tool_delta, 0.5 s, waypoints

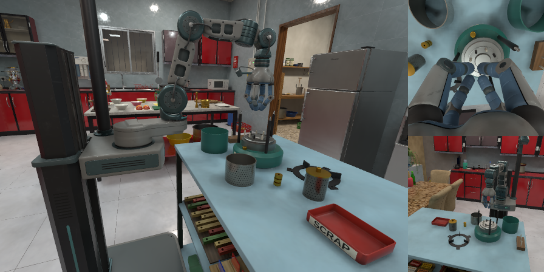R 232 114 827, 0 100 0, 53 0 85, 16, tips 0 -17 158, 17 0 158, 0 18 157, -17 0 158. Base. Camera 374, 1 29 96, 100 -2 0

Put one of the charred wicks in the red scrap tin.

R500499623500500500499t500500500i500500500m500500500r500500500 B500500500
